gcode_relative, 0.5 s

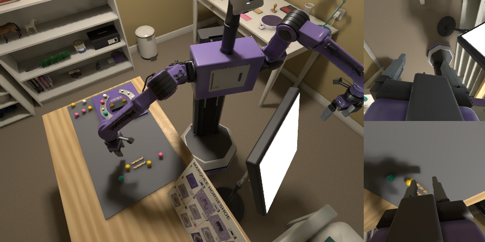R 302 -607 100, 0 0 -100, -99 17 0, 41. L 439 391 306, 0 0 -100, 0 -100 0, 94. Base. Camera 834 -356 1060, -56 8 -83, 19 98 -3

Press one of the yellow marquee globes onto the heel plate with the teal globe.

T1 G91 G1 X45.9 Y9.9 Z-34.8 A0.3 B-0.3 C4.0 S41.2
